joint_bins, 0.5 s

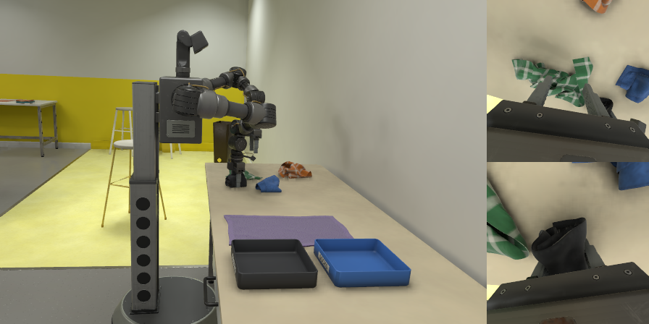R joints 81 -20 -114 95 -69 -10 8, 321 98 836, 0 2 -100, 29 -96 -2, 51. L joints 111 41 -125 123 -64 2 -4, 441 298 973, 0 0 -100, 17 -99 0, 60. Torso joints 784. Base. Camera 56 -1819 1385, 15 96 -22, 99 -14 5

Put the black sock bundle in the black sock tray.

128 128 128 128 128 128 128 100 128 128 128 128 128 128 128 139 128 128 128 128
